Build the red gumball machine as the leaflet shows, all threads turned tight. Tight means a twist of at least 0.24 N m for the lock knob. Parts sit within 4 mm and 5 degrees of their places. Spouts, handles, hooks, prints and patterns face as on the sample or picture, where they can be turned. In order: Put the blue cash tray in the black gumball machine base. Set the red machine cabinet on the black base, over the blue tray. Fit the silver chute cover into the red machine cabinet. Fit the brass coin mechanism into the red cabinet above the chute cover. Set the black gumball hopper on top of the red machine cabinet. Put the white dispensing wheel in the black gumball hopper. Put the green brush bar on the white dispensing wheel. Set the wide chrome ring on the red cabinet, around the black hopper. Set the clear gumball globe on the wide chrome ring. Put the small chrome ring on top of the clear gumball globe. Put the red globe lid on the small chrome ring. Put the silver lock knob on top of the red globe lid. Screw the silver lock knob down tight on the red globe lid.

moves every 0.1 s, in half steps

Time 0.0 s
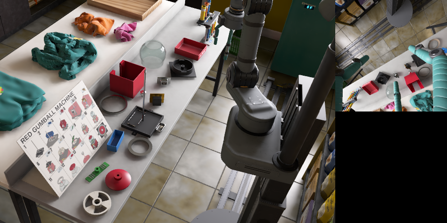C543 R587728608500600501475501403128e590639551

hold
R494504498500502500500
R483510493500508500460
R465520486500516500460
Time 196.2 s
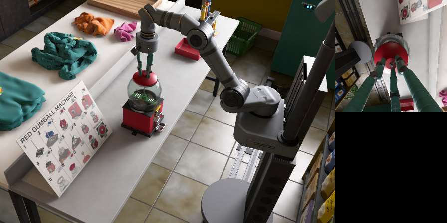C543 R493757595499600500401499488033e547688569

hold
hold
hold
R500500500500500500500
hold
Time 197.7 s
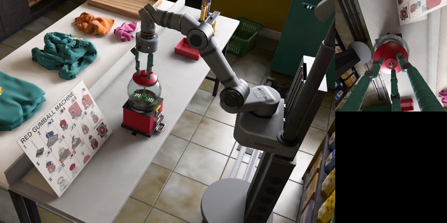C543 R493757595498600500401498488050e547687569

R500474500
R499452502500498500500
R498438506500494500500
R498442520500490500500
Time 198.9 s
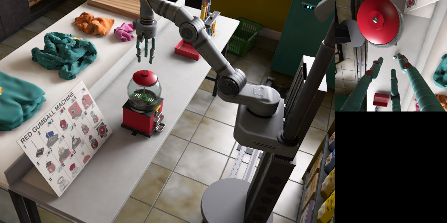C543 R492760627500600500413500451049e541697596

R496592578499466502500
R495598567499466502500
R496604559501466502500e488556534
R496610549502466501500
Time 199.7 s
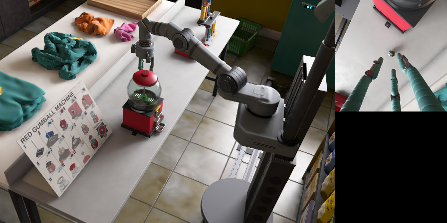C543 R491802648501600499444499417050e536722613

R498588508502476501500
R498562501502484501500
R498536499501490502500
R498516499501494502500
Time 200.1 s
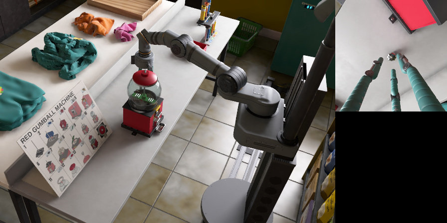C543 R491819649501600500458500409050e535729614

hold
R499500502500500500500
hold
hold
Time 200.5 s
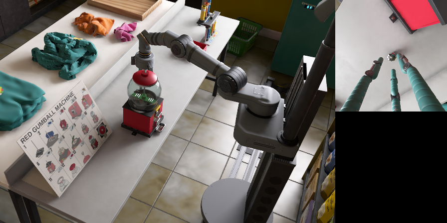C543 R491820650500600500459500409049e535730614

hold
hold
R498508499
R498518499
R498534499
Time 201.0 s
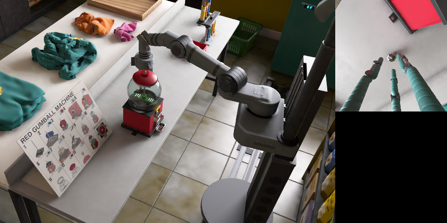C543 R491822649500600500459500409049e535731614

R498546499
R498552499
R498550499
R498538499
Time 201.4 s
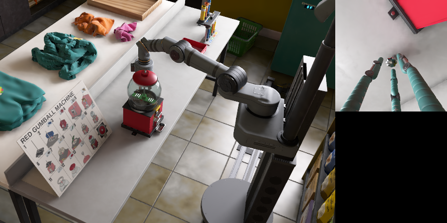C543 R490832649501600500459500409050e534739615

R500524500
R499510502
hold
hold
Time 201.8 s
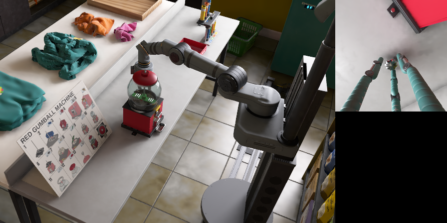C543 R490835649500600500459500409049e534741615

R500500500500500500472
hold
hold
hold
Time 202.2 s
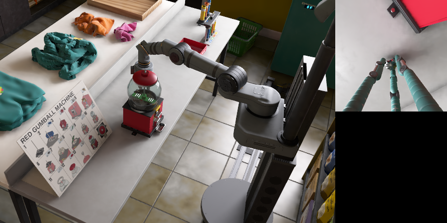C543 R490835649500600500459500409034e534741615

hold
hold
hold
hold
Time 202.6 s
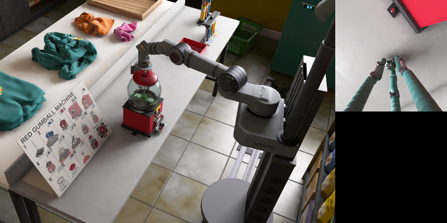C543 R490835649500600500459500409032e534741615

hold
hold
R500488500
R501474498500498500500e500484492
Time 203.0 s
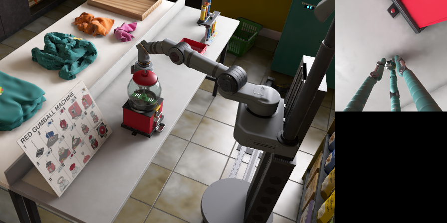C543 R490833649500600500459500409032e534740615

R501448498500486500500
R501426496500470500500
R502404492500456500500
R502390486500448500500
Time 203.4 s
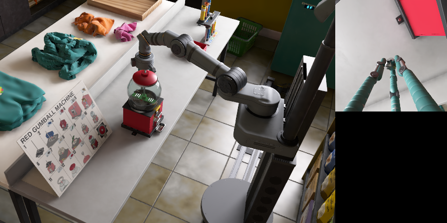C543 R490817648499600500483500401032e535728613

R502382480499446498500
R502384471499444498500
R504388466499444498500
R504388457498444499500
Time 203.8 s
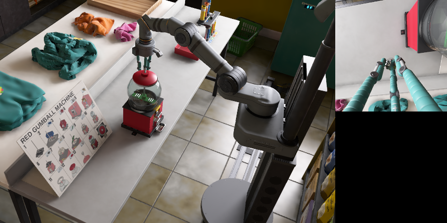C543 R491792642500600501524501403032e538710608

R502390451498444499500
R501394444499442498500
R503400438499442498500
R503402430498444499500
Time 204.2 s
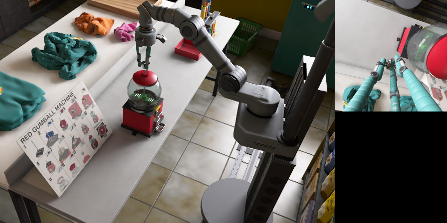C543 R491770630500600500562501421032e542697601

R505406424498444499500
R504410420499444498500
R503416416499444498500
R502420413498444499500
